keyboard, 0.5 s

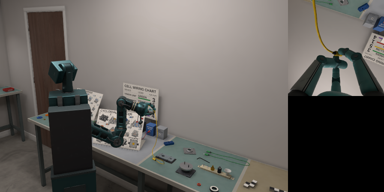R 83 536 1491, 74 34 58, -59 -11 80, 16, tips 0 22 125, 13 8 156, -10 6 154. Base. Camera 1805, 1 28 96, 100 -3 0

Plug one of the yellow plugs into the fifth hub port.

> a19 r142 s6 i10 e11 l14 x15
